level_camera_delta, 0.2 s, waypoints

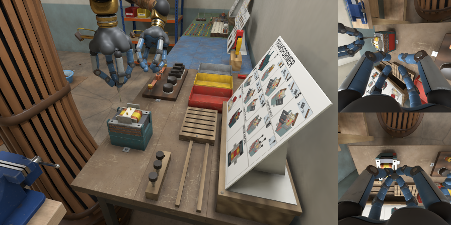R -182 312 636, 0 100 -1, 86 0 51, 19, tips 0 -19 178, 20 0 178, 0 19 178, -19 0 179. L -86 337 819, -17 71 -68, -56 50 66, 35, tips 0 28 179, 27 0 179, 0 -28 179, -28 0 178. Base. Camera 542, 0 58 82, 100 0 0

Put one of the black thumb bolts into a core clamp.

R500522500501500500485t500507496i489500494m500489495r511500494 L500500499500500500501t500500500i501500500m500500500r500500500 B500500500
